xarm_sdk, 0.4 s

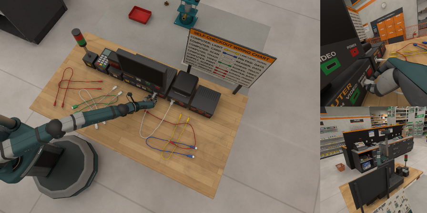R 611 700 890, -1 86 -50, 100 1 1, 3, tips 16 34 124, 16 59 126, 7 44 69. Base. Camera 864 254 2088, -14 32 -94, 91 41 0
arm.set_servo_cartesian([610.5, 700.3, 889.8, 178.8, -59.8, 91.8])
arm.set_gripper_position(23)
arm.move_thumb(16.2, 34.0, 124.4)
arm.move_index(16.2, 59.2, 126.3)
arm.move_middle(6.7, 43.9, 69.0)
base.move(0.0, 0.0, 0.0)

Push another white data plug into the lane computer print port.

arm.set_servo_cartesian([609.6, 701.3, 891.7, 179.0, -59.8, 91.8])
arm.set_gripper_position(0)
arm.move_thumb(17.9, 55.7, 115.9)
arm.move_index(19.7, 36.7, 117.3)
arm.move_middle(6.7, 43.9, 65.2)
